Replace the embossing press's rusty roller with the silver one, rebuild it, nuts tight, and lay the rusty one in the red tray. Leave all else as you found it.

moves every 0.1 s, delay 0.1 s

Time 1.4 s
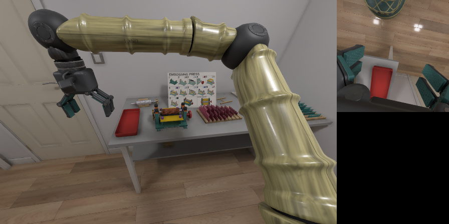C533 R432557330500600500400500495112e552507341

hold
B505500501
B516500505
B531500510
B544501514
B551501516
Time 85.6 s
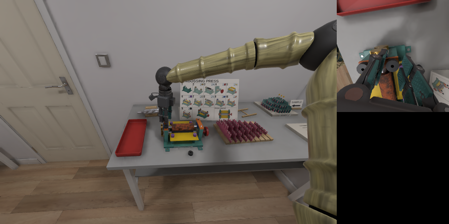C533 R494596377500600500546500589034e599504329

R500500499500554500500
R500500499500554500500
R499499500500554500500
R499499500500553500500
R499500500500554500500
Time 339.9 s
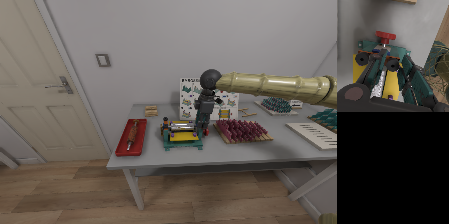C533 R543596364500600500512500401034e651541312

R499500500500449500500e502511504
R499499500500450500500
R500500500500449500500
R500500500500449500500e501510503
R499500499500450500500
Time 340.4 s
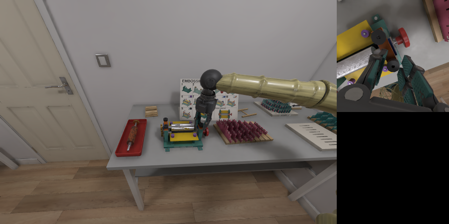C533 R542596364500600500584500446034e651545313

R499500500500450500500
R500499500500449500500e501510503
R500499500500450500500
R500500500500449500500
R500500500500449500500e500509503
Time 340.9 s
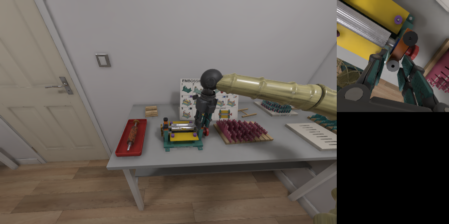C533 R542595364500600500592500539034e652550315

R499500499500450500500
R500500500500449500500
R500499500500449500500e500508503
R499500499500450500500
R499501500500449500500
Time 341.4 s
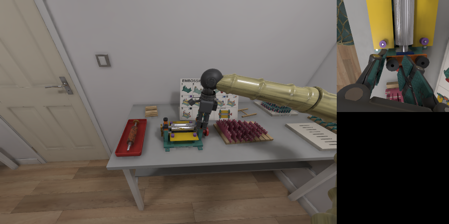C533 R543595364500600499510501600034e652555317

R500500500500450500500e499508503
R500499500500450500500
R499499500500450500500e499510504
R499499500501450500500
R500501500500449500500
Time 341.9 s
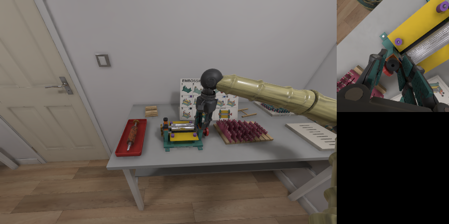C533 R542595364500600499430500572034e651558318

R500500499500449500500
R499500499500450500500e499508503
R499500500500450499500
R500499501500449499500
R500499500500449500500e500508502
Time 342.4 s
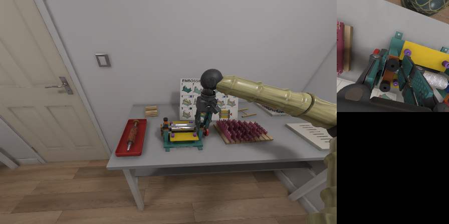C533 R542595364500600500401500484034e651562319

R499500499500450500466
R499500500500476500500
R499500500500517500500
R500499500501542500500e501496498
R500499500500550500500
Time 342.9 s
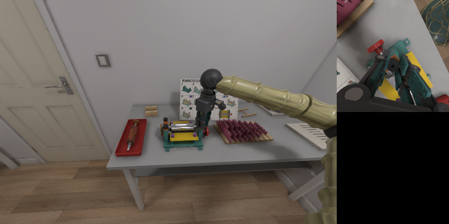C533 R542595364500600500421500439021e651564320

R500499500500550500500
R500499500500549500500e500494498
R500499500500550500500
R500499500500550500500
R500499500500550500500e500493498
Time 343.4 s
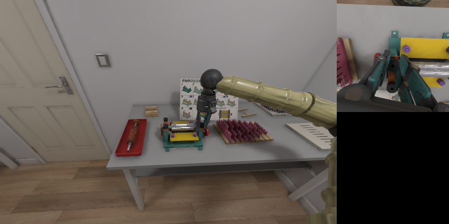C533 R542595364500600500404500529021e651560318

R500499500500550500500
R500499500500550500500
R500499500500550500500e499493498
R500499500500550500500
R500499500500549500500
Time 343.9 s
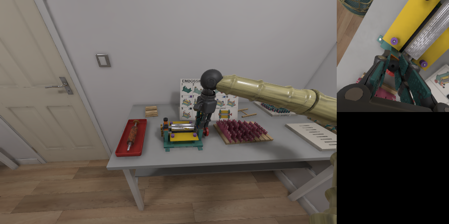C533 R543596364500600500469500595020e652556317

R500499500500550500500e500494498
R500499500500550500500
R500499500500550500500
R499499500500550500500e500493498
R499499500500549500500
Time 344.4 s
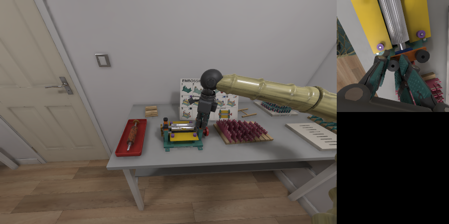C533 R543596364500600500559500581020e652552316

R500499500500549500500
R500499500500550500500e500492497
R500499500500549500500
R499499500500549500500
R499499500500550500500e500493497
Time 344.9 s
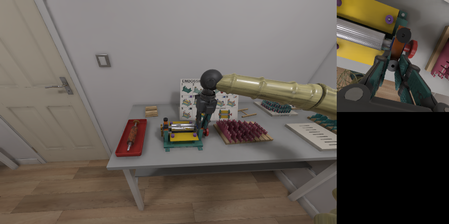C533 R542596364500600500599500490020e651547314

R499499500500551500500
R499499500500551500500
R499499500500551500500e500492497
R499499500500551500500
R499499500500545500500
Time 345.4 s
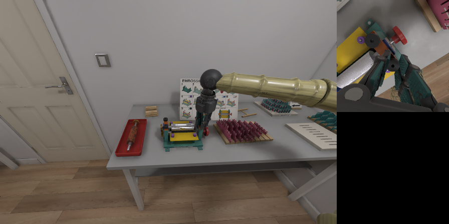C533 R543596364500600500556499417020e651543313

R499499500500526500500
hold
hold
R499499500501499500513
R499499500501494500500
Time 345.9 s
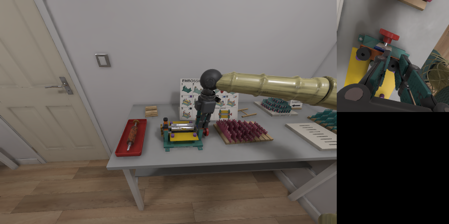C533 R542596364500600499516499401020e650540312

R499499500500476500500e501508503
R500500500500458500500
R500501500500450500500
R500500499500448500500e501510503
R499499499500448500500
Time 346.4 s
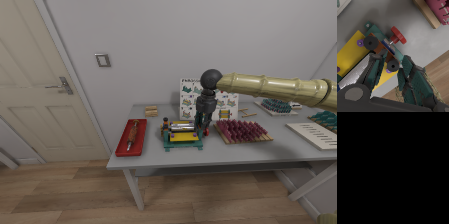C533 R542596364500600500572500431034e651545313

R500500500500448500500e501510503
R500500500500448500500
R500500500500448500500e500510504
R499500500500448500500
R500500500500448500500
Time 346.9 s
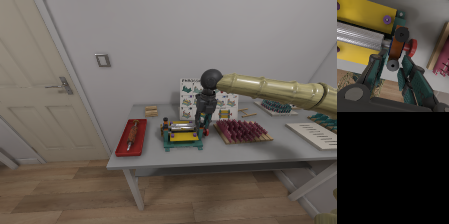C533 R543596364500600500599500513034e652549314

R500500500500448500500e500509503
R499499500500448500500
R499500500500448500500e500509503
R500500500500448500500
R500500499500448500500e500509503
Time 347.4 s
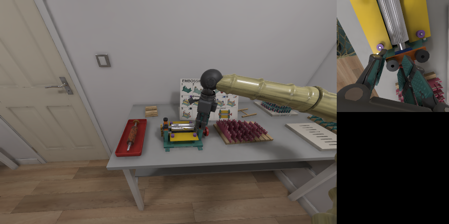C533 R542595364500600500534500594034e652554316

R499499500500448500500
R499500500501448500500
R500500500501448500500e499510503
R500500499500448499500
R500500500500450499500
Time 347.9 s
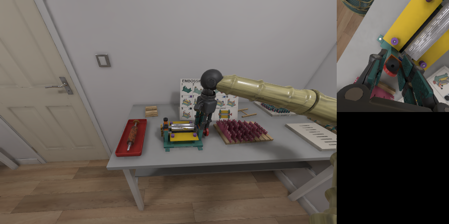C533 R543595364500600500439500580034e652558318

R499500500500450500500e499508503
R499499499500450500500
R500500500500450500500
R500500500500451500500e498507503
R499499500500450500500
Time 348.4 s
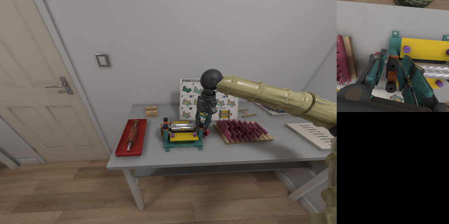C533 R542595364500600500400500506034e651561318

R499500500500451499500
R500500500500451499500e499508503
R500500500500466500466
R500500500500505500500
R499499500500537500500
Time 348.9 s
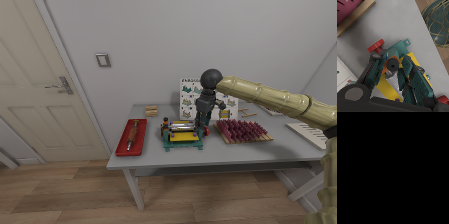C533 R543595364500600500430500429034e651565320

R499499500500548500500e501494498
R500499500500551500500
R500499500500550500500
R500499500500550500500e500494498
R500499500500550500500
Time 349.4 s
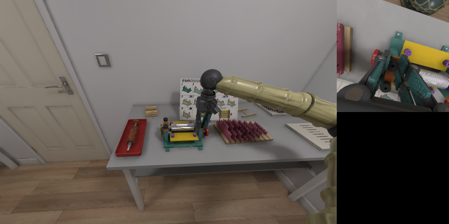C533 R543596364500600500401500514020e652561319

R500499500500550500500
R500499500500550500500e500493498
R500499500500549500500
R500499500500549500500
R500499500500550500500e500494498
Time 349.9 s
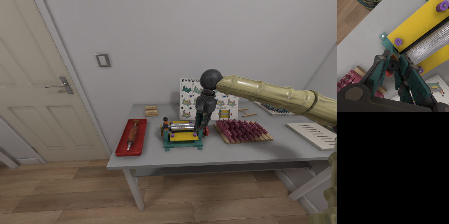C533 R542596364500600500446500584020e652558317

R500499500500550500500
R500499500500550500500
R500499500500549500500e499493498
R500499500500550500500
R500499500500550500500
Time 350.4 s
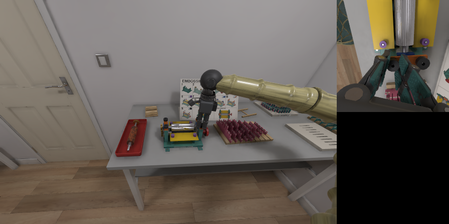C533 R543596364500600500537500593020e652554316

R500499500500549500500e500494498
R500499500500550500500
R500499500500549500500
R500499500500549500500e500492497
R499499500500550500500
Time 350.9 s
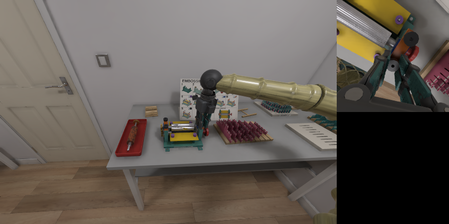C533 R543596364500600500597500524020e652549315

R499499500500549500500
R499499500500550500500e500493497
R499499500500551500500
R499499500500552500500
R499499500500552500500e500492497
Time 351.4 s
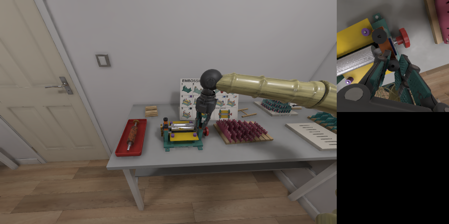C533 R542596364500600500575499434020e651544313

R499499500500549500500
R499499500500532500500
R499499500500512500500
hold
hold
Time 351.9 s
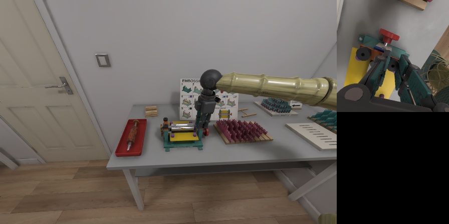C533 R543596364500600500516500401020e651541312

R499499500500498500514
R499499500500494500500
R499499500500476500500
R500499500500458500500e502510503
R500500500500450500500
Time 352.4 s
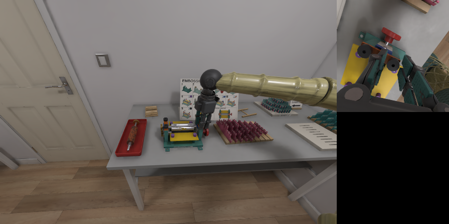C533 R542596364500600500532499405035e651541312

R500501500500448500500
R499500499500448500500e502511503
R499499499500448500500
R500500500500449500500
R500500500500449500500e501510503
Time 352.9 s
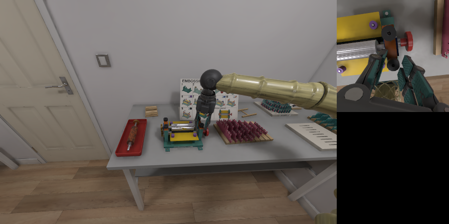C533 R542596364500600500597500474035e651547314

R500500500500448500500
R500500500500448500500
R499500500500448500500e501509503
R499499500500447500500
R500500500500448500500
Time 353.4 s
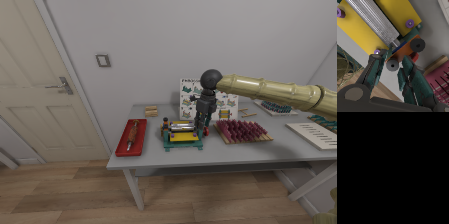C533 R542596364500600500575500566035e652552316

R500500500500448500500e501509502
R499500499500448500500
R499500500500448500500e500509503
R500499500500449500500
R500500500500450500500
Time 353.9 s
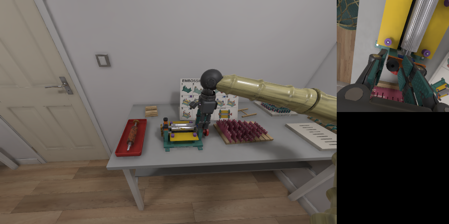C533 R542596364500600500475500597035e652557317

R499500500500450500500e498508504
R499500500500450499500
R500500500500451500500
R500500499500451500500e500508502
R500500499500451500500
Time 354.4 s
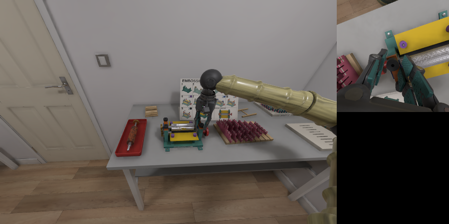C533 R543596364500600500407500536035e652561318

R499500500500451500500
R499499500500451500500e499508503
R499500500500451500500
R500501500500451500500
R500499500501463500465e499506502
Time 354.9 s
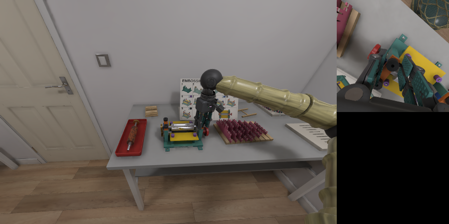C533 R542596364500600499412500453035e651564320

R499499499501501500500
R499500500500535500500
R500500500500548500500
R500500500500550500500e499495499
R500500500500550500500
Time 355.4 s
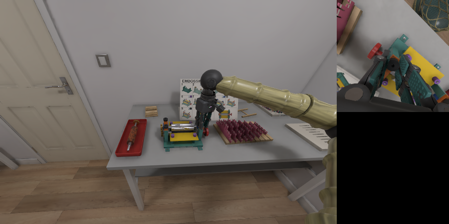C533 R543596364500600500403500475022e652563319

R500500500500549500500
R500500500500550500500e500493498
R500500500500550500500
R500500500500549500500
R500500500500550500500e500494498
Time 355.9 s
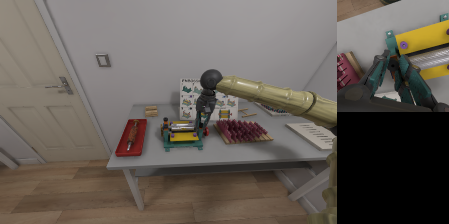C533 R543596364500600500418500557022e652559318

R500500500500549500500
R500500500500549501500
R500500500500550501500e501494497
R500500500500549500500
R500500500500550500500
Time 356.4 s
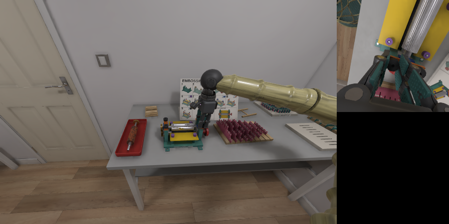C533 R543596364500600500498500600022e652555317

R499500500500550500500e500494498
R499500500500549500500
R500500500500549500500
R500500500500550500500e499493498
R500500500500550500500
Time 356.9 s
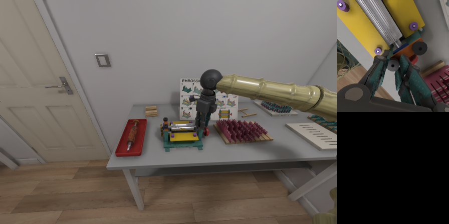C533 R542596364500600500580500560022e652551315

R500500500500549500500
R499500500500550500500e501493497
R499500500500550501500
R499500500500550501500
R499500500500550500500e500492497
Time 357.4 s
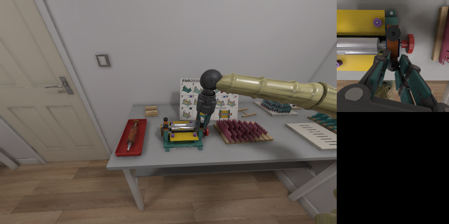C533 R542596364500600500595500469022e651546314

R499500500500551500500
R499500500500552500500e499493498
R499500500500551500500
R499500500500534500500
R499500500500513500500
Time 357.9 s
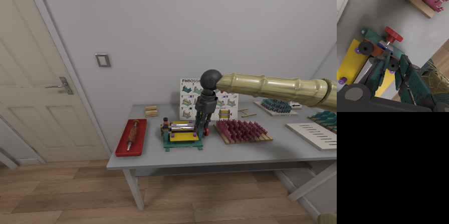C533 R542596364500600500528500404022e651542312

hold
R499500500500500500500
R499500500500500500512
R499500500500499500500
R499500500500497500500
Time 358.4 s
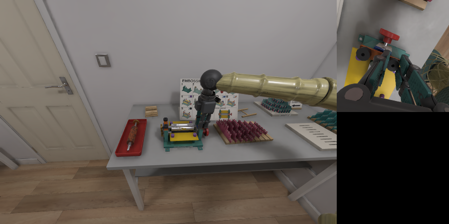C533 R542596364500600500516500401030e651541312

R500500500500481500500
R500499500500460500500e501509503
R500499500500450500500
R500500500500449500500
R499500499500448500500e502510503
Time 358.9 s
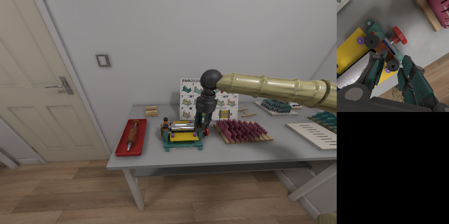C533 R543596364500600500569500428034e651544313

R499500499500448500500
R500500500500448500500e502511503
R500500500501448500500
R500500500500449500500
R499500500500448500500e500509503
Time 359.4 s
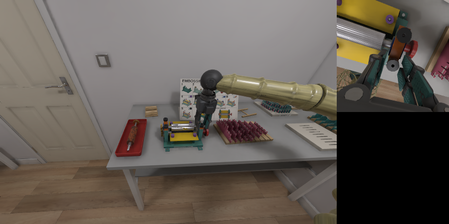C533 R542596364500600500598500519034e652549314

R499500500500448500500
R500500500500448500500
R500499500500448500500e500508503
R500500500500448500500
R500500500500449500500e500509503
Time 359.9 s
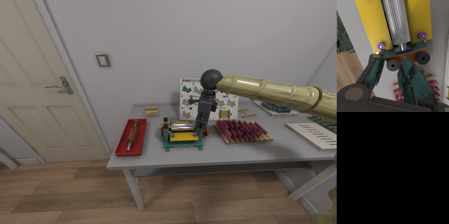C533 R543596364500600500528500596034e652554316

R499500499500449500500
R499500500500448500500e499509504
R499500500501449499500
R500500500501450500500
R500500499500450500500e500508502
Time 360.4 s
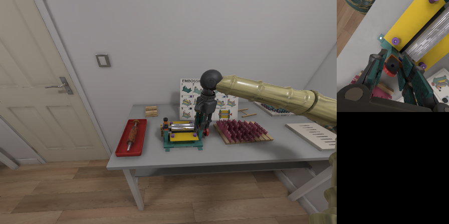C533 R542596364500600500444500583034e652558317

R500500500500451500500
R499500500500450499500
R499499500500450499500e498507504
R499500500500451500500
R500500500500451500500e500509502
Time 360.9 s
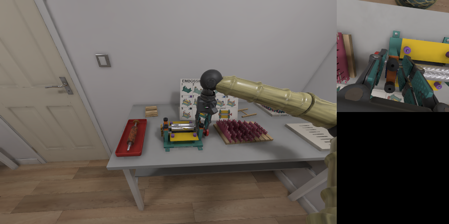C533 R542596364500600500400500502034e652561319

R500500500500451500500
R499500500500451499500
R499500500500457499466e499506503
R499500499500493500500
R500500500500530500500
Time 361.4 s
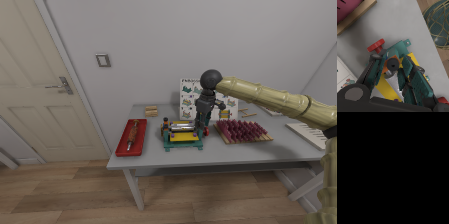C533 R542596364500600500426500433023e651565320

R500499500500546500500e501495498
R500499500500550500500
R500499500500551500500
R500499500500550500500e501492497
R500499500500550500500
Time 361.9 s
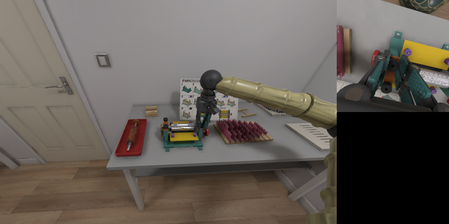C533 R542596364500600500400500508021e651562319

R500499500500550500500e500494498
R500499500500550500500
R500499500500550500500
R500499500500549500500e500494498
R500499500500550500500
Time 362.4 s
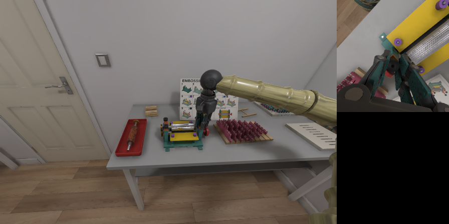C533 R543596364500600500449500586021e652558317

R500499500500550500500
R500499500500549500500e500493498
R500499500500550500500
R500499500500550500500
R499499500500549500500e500494498
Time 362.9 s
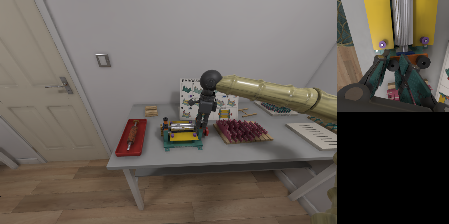C533 R543597364500600500541500591021e652554316

R499499500500549500500
R500499500500550500500
R500499500500550500500e500492497
R500499500500550500500
R499498500500550500500e499492498
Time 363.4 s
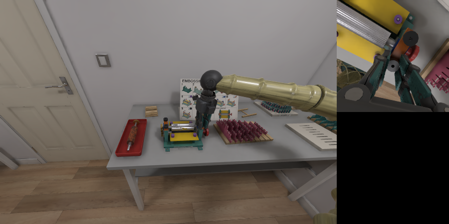C533 R543597364500600500598500520021e652550315

R499498500500550500500
R499498500500551500500
R499498500500552500500e500492497
R499498500500554500500
R499498500500554500500e499491497
